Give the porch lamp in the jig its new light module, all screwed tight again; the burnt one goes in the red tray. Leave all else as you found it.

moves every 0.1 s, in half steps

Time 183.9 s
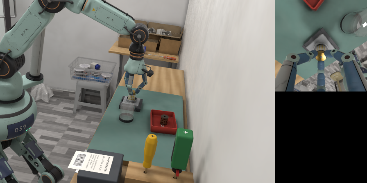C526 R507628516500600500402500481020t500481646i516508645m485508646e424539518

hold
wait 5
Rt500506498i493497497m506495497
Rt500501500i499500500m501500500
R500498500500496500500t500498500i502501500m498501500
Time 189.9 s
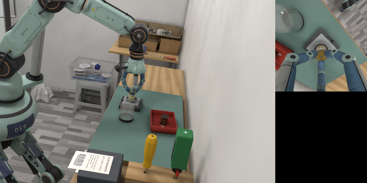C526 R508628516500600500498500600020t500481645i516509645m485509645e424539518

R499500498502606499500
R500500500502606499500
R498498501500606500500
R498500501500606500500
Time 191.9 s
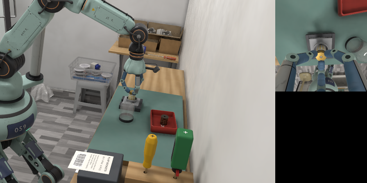C526 R507628516500600500427500432020t500481645i516508645m486509645e424539518

R500500500500562500500i486496493
hold
Ri484498493m509488493
hold
hold
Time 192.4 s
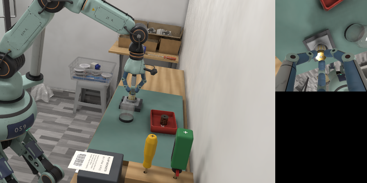C526 R507628516500600500411500454020t500481645i517507644m486510645e424539518

Ri484499494m508487494
hold
R500502500
hold
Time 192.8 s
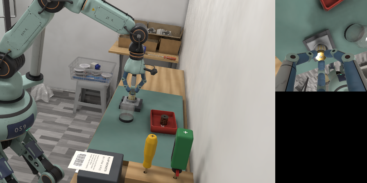C526 R507628516500600500411500454020t500481645i516508645m485509645e424539518

hold
Rt500507497i489497495m508492495
R500500500t500502499i496500499m502497499
R500498500t500499500i501501500m499500500
R500492500t500497500i502502500m497501500
R500478500t500495500i504503500m496502500
R499464496t500483501i515509501m483509501
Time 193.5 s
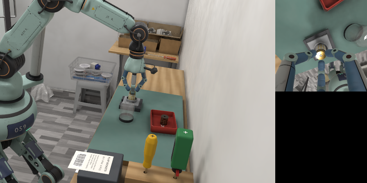C526 R507626516500600500411500454026t500478645i519509645m483511645e423538518

R493466469500494500500t500472501i524515501m474514501
R490476439500488500500t500465501i531519501m468518501
R488490415500486500500t500475500i524515500m476514500
R486500403498488501500i514509500
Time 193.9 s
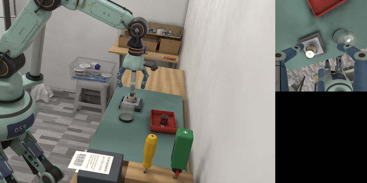C526 R506621504500600500415501448098t500441647i549528647m451528647e421537515

R486506403498488501500
R488508415500488500500
R491504448t500499500m499500500
R497500484
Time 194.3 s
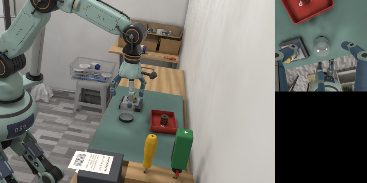C526 R503622486500600501419501442109t500438647i554531647m446532647e421539509

hold
hold
R502534499498484501500t500507500i495497500m505497500
R502566499498468501500t500513500i490494500m510494500
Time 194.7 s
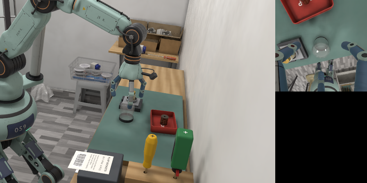C526 R503624486500600500422500438107t500439647i553531647m447531647e422539509

R503568500500464500500i490494500m510494500
R502552499500466500500i490494500m510494500
R500534500500478500500t500503500i490494500m510494500
R500522500t500503500i490494500m510494500
